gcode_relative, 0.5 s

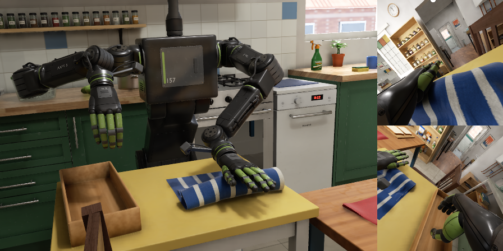R 471 -302 154, 0 0 -100, 100 -1 0, 52, tips 15 14 124, 21 80 125, 4 80 125, -13 81 122, -28 83 110. L 642 -35 -2, 52 -6 -85, -85 -11 -51, 30, tips 55 -104 74, 27 -144 97, 4 -153 102, -18 -145 97, -40 -121 88. Base. Camera 1360 -377 395, -93 29 -24, 31 95 -5

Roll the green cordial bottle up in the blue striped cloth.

T1 G91 G1 X0.6 Y-0.2 Z-0.4 A0.0 B0.0 C0.0 S52.0
T2 G91 G1 X50.6 Y1.5 Z2.7 A0.0 B0.0 C0.0 S29.4
T2 M100 (thumb) -0.4 0.7 0.1
T2 M100 (little) 0.5 -0.5 -0.6
